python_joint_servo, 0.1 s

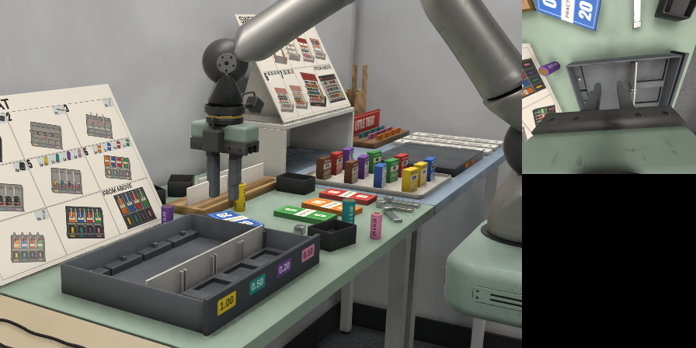R joints -23 31 11 95 -6 55 -54, 502 280 108, 0 0 -100, -100 0 0, 29. Torso joints 449. Base. Camera -153 1290 415, 49 -84 -22, -86 -50 2
arm.servo_j([-0.407, 0.536, 0.185, 1.654, -0.112, 0.961, -0.940])
arm.gripper.move(0.029)
torso.move(0.449)
base.move(0.000, 0.000, 0.000)

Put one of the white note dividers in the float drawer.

arm.servo_j([-0.316, 0.530, 0.178, 1.663, -0.110, 0.959, -1.038])
